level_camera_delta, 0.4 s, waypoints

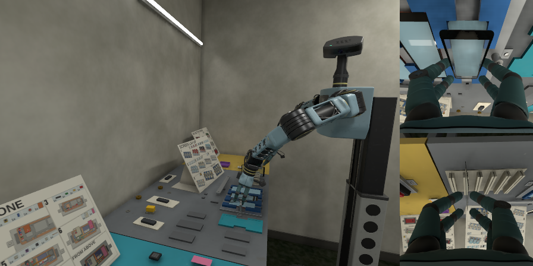R 445 410 1459, -54 83 14, -30 -4 -95, 11, tips 19 -14 130, 19 14 131, -19 14 131, -19 -14 131. L 209 473 1020, -25 96 9, -31 1 -95, 52, tips 19 34 131, 19 -34 131, -19 -33 131, -19 33 131. Base. Camera 521, 0 15 99, 100 -2 0

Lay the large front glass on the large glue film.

R501500500500500500500t500501500m500500500r500500500 L500505500500500500497t500499500i500501500m500499500r500500500 B500500500
